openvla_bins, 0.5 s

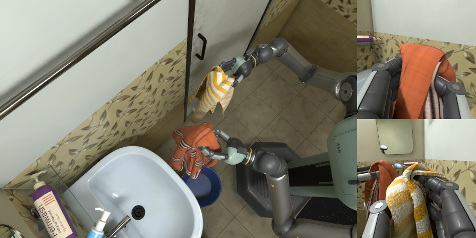R 156 -148 846, -80 51 -32, -58 -79 21, 3, tips 0 -9 142, 23 3 144, 0 12 147, -23 -4 142. L 84 73 774, -94 -33 3, 33 -91 25, 3, tips 0 12 142, 23 -8 146, 0 -9 146, -23 -7 145. Camera 1898, -1 -30 -95

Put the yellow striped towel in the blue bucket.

128 133 147 128 128 128 0 128 128 128 128 128 128 128 128 128 128 128 128 128 133 147 128 128 128 0 128 128 128 128 128 128 128 128 128 128 128 128
